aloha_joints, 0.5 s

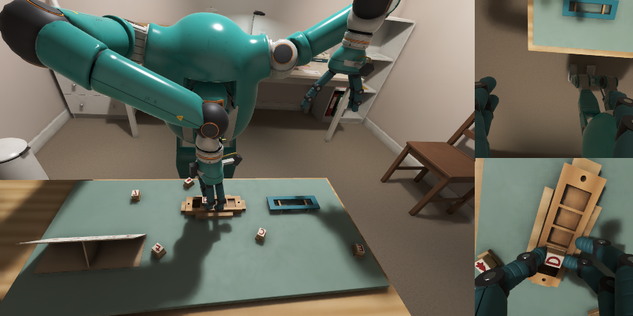R joints 121 40 -101 104 100 -66 64, 436 -13 54, 0 0 -100, 94 35 0, 24, tips 0 -17 145, 12 32 146, -12 16 147. L joints 58 126 -12 131 -49 88 -48, 296 327 271, 0 0 -100, 0 -100 0, 126, tips 0 75 145, 12 -74 147, -12 -74 147. Torso joints 424. Base. Camera 810 -34 504, -76 17 -63, 14 98 11
[1.006, 2.195, -0.214, 2.291, -0.857, 1.542, -0.830, 1.00, 0.000, 0.075, 0.145, 0.012, -0.074, 0.147, -0.012, -0.074, 0.147, 2.115, 0.698, -1.755, 1.811, 1.746, -1.146, 1.122, 0.19, 0.000, -0.017, 0.145, 0.012, 0.032, 0.146, -0.012, 0.016, 0.147, 0.424, 0.000, 0.000, 0.000]

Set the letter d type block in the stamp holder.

[1.006, 2.195, -0.214, 2.291, -0.857, 1.542, -0.830, 1.00, 0.000, 0.075, 0.145, 0.012, -0.074, 0.147, -0.012, -0.074, 0.147, 2.131, 0.713, -1.743, 1.825, 1.762, -1.162, 1.136, 0.30, 0.000, -0.026, 0.145, 0.012, 0.040, 0.146, -0.012, 0.025, 0.147, 0.425, 0.000, 0.000, 0.000]
